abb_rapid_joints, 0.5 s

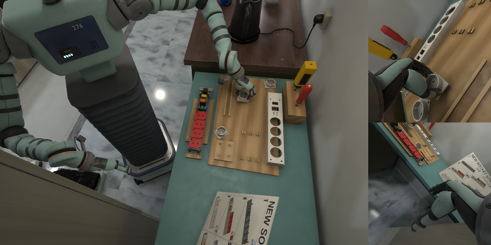R joints 34 29 -38 101 75 -82 12, 439 -50 109, 0 0 -100, 47 88 0, 81, tips 13 -10 103, 18 89 104, 3 90 105. L joints -22 73 -7 102 43 -54 87, 308 577 47, 0 0 -100, -74 -67 0, 36, tips 13 -14 105, 18 -62 105, 3 -63 105. Torso joints 370. Base. Camera 769 163 819, -50 12 -86, 38 92 -9
T_ROB_R: MoveAbsJ [34.2,28.5,-38.1,101.1,74.7,-81.9,12.1], vmax, fine, tool0;
T_ROB_R: g_MoveTo 80.6;
T_ROB_R: Set_thumb [12.6,-10.4,103.3];
T_ROB_R: Set_index [17.8,89.0,104.3];
T_ROB_R: Set_middle [3.4,89.6,105.3];
T_ROB_L: MoveAbsJ [-21.9,73.3,-6.9,101.7,42.9,-54.2,87.2], vmax, fine, tool0;
T_ROB_L: g_MoveTo 35.7;
T_ROB_L: Set_thumb [12.9,-13.8,104.7];
T_ROB_L: Set_index [17.7,-61.5,105.4];
T_ROB_L: Set_middle [3.0,-62.6,105.1];
Set_torso [370.5];
Set_base [0.0,0.0,0.0];

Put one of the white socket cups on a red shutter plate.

T_ROB_R: MoveAbsJ [34.4,28.6,-38.0,101.3,74.8,-82.1,12.5], vmax, fine, tool0;
T_ROB_R: Set_thumb [12.6,-10.3,103.3];
T_ROB_L: MoveAbsJ [-20.7,70.1,-7.7,119.7,42.3,-76.3,103.7], vmax, fine, tool0;
T_ROB_L: g_MoveTo 20.7;
T_ROB_L: Set_thumb [14.0,-31.0,101.6];
T_ROB_L: Set_index [17.1,-50.3,103.2];
T_ROB_L: Set_middle [3.4,-56.4,103.3];
Set_torso [368.7];
